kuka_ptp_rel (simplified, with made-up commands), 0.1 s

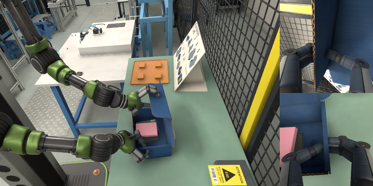R joints -1 -5 77 61 -48 38, 557 -139 56, 71 3 -71, 4 -100 0, 4, tips 0 -11 128, 12 10 130, -12 10 130. L joints -35 3 79 -52 -43 66, 633 7 236, 99 6 15, 15 1 -99, 0, tips 0 7 127, 12 -10 130, -12 -10 130. Torso joints 808. Base. Camera 581 -629 788, -4 77 -64, 99 -3 -10

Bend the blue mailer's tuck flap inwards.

R: GRIP(0.0)
L: PTP_REL {A1 0.02, A2 0.23, A3 -1.03, A4 -0.71, A5 0.50, A6 0.94}
L: GRIP(5.0)
L: SET_thumb({thumb_x 0.0, thumb_y 1.8, thumb_z -0.1})
L: SET_index({index_x 0.0, index_y -1.4, index_z -0.5})
L: SET_middle({middle_x 0.0, middle_y -1.4, middle_z -0.5})
